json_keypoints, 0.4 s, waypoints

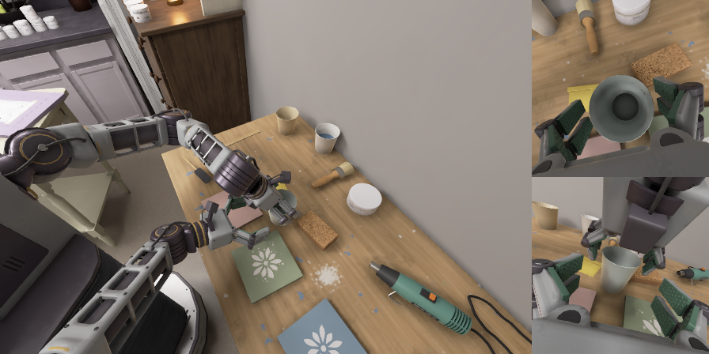R 517 354 87, 69 68 -25, 70 -71 2, 112. L 574 414 84, 36 36 -86, 71 -70 1, 104. Camera 645 44 672, -19 60 -78, 96 27 -2
{"right": {"points": [434.0, 272.2, 117.7, 470.2, 400.4, 86.0, 563.2, 306.9, 88.2]}, "left": {"points": [530.1, 371.7, 187.3, 617.7, 370.7, 84.5, 529.6, 458.0, 83.4]}}

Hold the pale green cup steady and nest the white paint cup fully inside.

{"right": {"points": [433.7, 272.3, 117.8, 469.9, 400.5, 86.2, 562.9, 307.0, 88.4]}, "left": {"points": [530.2, 372.2, 191.8, 620.7, 368.3, 89.0, 527.0, 461.2, 87.7]}}
